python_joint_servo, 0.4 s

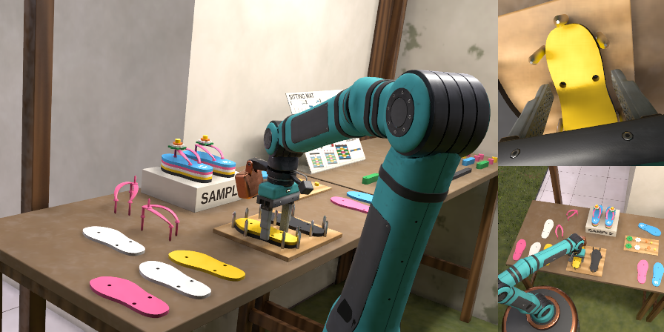R joints 15 -19 130 0 69 -34, 426 -99 34, 0 -1 -100, -33 95 0, 68. Camera -636 732 526, 80 -55 -25, -54 -83 11
arm.servo_j([0.261, -0.329, 2.275, -0.008, 1.197, -0.590])
arm.gripper.move(0.068)

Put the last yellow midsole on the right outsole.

arm.servo_j([0.182, -0.384, 2.252, -0.003, 1.276, -0.526])
arm.gripper.move(0.071)
